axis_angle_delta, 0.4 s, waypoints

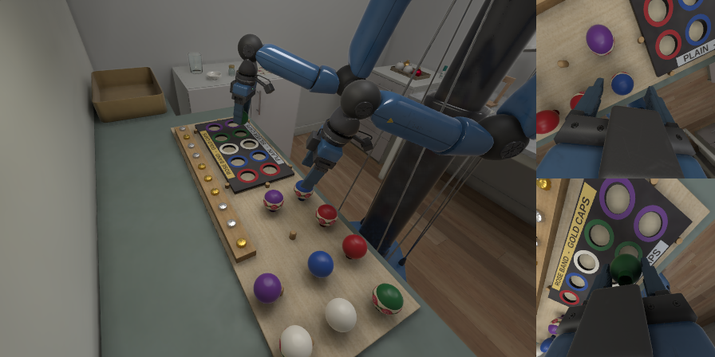R 354 -507 96, 11 -7 -99, -86 -50 -7, 53. L 414 -142 109, 14 -27 -95, -76 -65 7, 75. Base. Camera 836 130 511, -53 -53 -66, -74 67 7

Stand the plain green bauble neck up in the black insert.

right position: -0.1 -0.1 -1.6; rotation: -0.71 0.61 0.36 4.1; gripper: 4.7
left position: 0.0 0.0 -0.9; rotation: 0.99 -0.14 0.10 5.0
base: 0.0 0.0 0.0
